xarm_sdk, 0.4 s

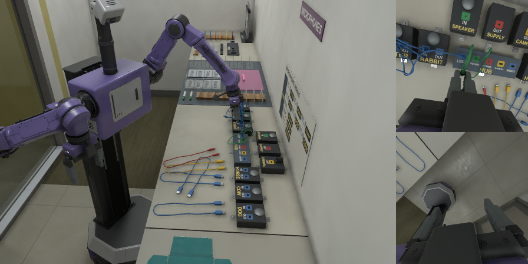R 346 -428 290, 0 0 -100, 0 -100 0, 94. L 507 366 155, 19 8 -98, 48 -87 2, 11. Base. Camera 1071 -911 951, -44 71 -54, 85 53 0
right.set_servo_cartesian([345.9, -428.4, 290.3, 180.0, -0.1, 0.0])
right.set_gripper_position(850)
left.set_servo_cartesian([507.2, 365.6, 154.8, 178.8, -12.1, 29.3])
left.set_gripper_position(95)
base.move(0.0, 0.0, 0.0)

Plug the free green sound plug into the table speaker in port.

right.set_servo_cartesian([346.0, -428.4, 290.2, 180.0, -0.1, 0.0])
left.set_servo_cartesian([606.0, 433.1, 121.5, 179.9, -34.1, 27.9])
left.set_gripper_position(0)
